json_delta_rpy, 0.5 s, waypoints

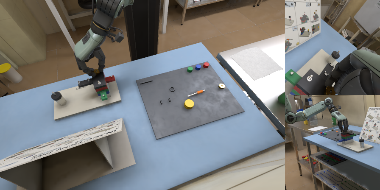R 569 -48 134, 0 1 -100, 56 -83 -1, 15, tips 18 39 149, 31 73 150, 8 72 149, -14 52 67. Base. Camera 936 246 600, -51 -14 -85, -20 98 -4

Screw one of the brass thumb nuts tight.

{"arm": {"position": {"x": 2.6, "y": 1.2, "z": -0.2}, "rotation": {"roll": -0.6, "pitch": 0.4, "yaw": -44.0}, "grip": 0.00, "thumb": {"thumb_x": 4.4, "thumb_y": 18.8, "thumb_z": -5.4}, "index": {"index_x": -1.7, "index_y": -9.2, "index_z": -2.9}, "middle": {"middle_x": -0.1, "middle_y": -5.5, "middle_z": -2.3}, "ring": {"ring_x": 0.0, "ring_y": 0.1, "ring_z": 0.0}}}
